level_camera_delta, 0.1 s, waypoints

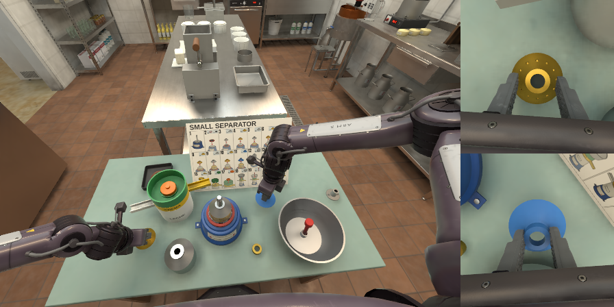R 140 624 340, 0 100 0, 54 0 84, 30. L -316 677 205, -2 94 34, 100 0 5, 46. Base. Camera 718, 0 75 66, 100 0 0

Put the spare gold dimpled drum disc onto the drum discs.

R500500500500500500470 L500508502 B500500500
